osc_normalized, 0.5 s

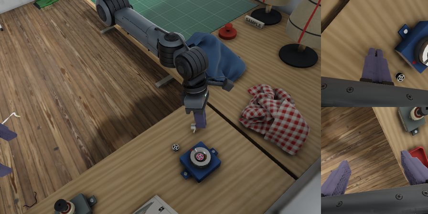R 535 -8 955, -1 23 -97, 95 31 7, 94. L 400 489 819, 30 13 -95, 91 -34 24, 2. Base. Camera 772 414 1408, -60 -7 -79, 1 100 -10

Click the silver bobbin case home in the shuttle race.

[0.000, 0.000, 0.000, 0.000, 0.000, 0.000, -1.00, 0.002, -0.030, 0.041, 0.462, -0.218, -0.196, 1.00, 0.000, 0.000, 0.000]
